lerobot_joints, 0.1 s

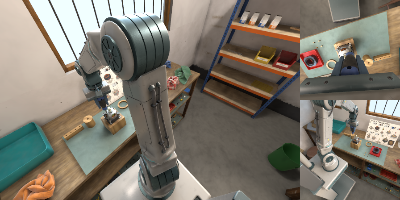R joints 16 11 21 114 -5 55 11, 472 21 292, -1 0 -100, 7 100 0, 31. Torso joints 589. Base. Camera -16 100 780, 53 -43 -73, -63 -77 0
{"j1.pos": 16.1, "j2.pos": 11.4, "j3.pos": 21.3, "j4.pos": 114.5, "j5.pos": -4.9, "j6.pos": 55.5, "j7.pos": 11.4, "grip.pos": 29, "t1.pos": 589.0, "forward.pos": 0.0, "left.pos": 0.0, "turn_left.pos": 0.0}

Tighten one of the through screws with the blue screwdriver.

{"j1.pos": 12.4, "j2.pos": 11.1, "j3.pos": 17.2, "j4.pos": 115.0, "j5.pos": -4.2, "j6.pos": 54.6, "j7.pos": 38.5, "grip.pos": 19, "t1.pos": 588.7, "forward.pos": 0.1, "left.pos": 0.0, "turn_left.pos": 0.0}
